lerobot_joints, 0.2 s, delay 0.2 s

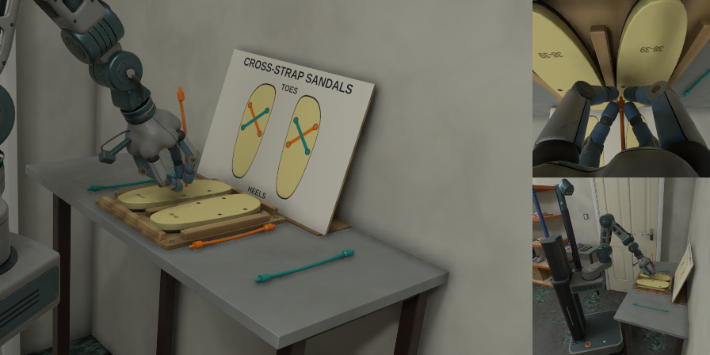R joints -35 61 5 138 2 3 -38, 554 -96 73, 48 -28 -83, 87 25 42, 16, tips 0 -18 158, 18 0 157, 0 17 159, -17 0 159. Torso joints 529. Base. Camera -614 -606 490, 92 26 -30, 30 -95 10
{"j1.pos": -34.7, "j2.pos": 61.3, "j3.pos": 5.4, "j4.pos": 138.1, "j5.pos": 1.7, "j6.pos": 2.6, "j7.pos": -38.2, "grip.pos": 10, "thumb_x.pos": 0.0, "thumb_y.pos": -18.2, "thumb_z.pos": 157.5, "index_x.pos": 18.0, "index_y.pos": 0.0, "index_z.pos": 157.3, "middle_x.pos": 0.0, "middle_y.pos": 17.3, "middle_z.pos": 158.6, "ring_x.pos": -17.3, "ring_y.pos": 0.0, "ring_z.pos": 158.7, "t1.pos": 529.4, "forward.pos": 0.0, "left.pos": 0.0, "turn_left.pos": 0.0}

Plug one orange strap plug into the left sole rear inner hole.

{"j1.pos": -35.6, "j2.pos": 60.2, "j3.pos": 6.5, "j4.pos": 137.9, "j5.pos": 3.6, "j6.pos": 1.4, "j7.pos": -39.2, "grip.pos": 1, "thumb_x.pos": 0.0, "thumb_y.pos": -18.1, "thumb_z.pos": 157.5, "index_x.pos": 18.6, "index_y.pos": 0.0, "index_z.pos": 157.2, "middle_x.pos": 0.0, "middle_y.pos": 4.3, "middle_z.pos": 152.6, "ring_x.pos": -4.3, "ring_y.pos": 0.0, "ring_z.pos": 152.6, "t1.pos": 529.4, "forward.pos": 0.0, "left.pos": 0.0, "turn_left.pos": 0.0}
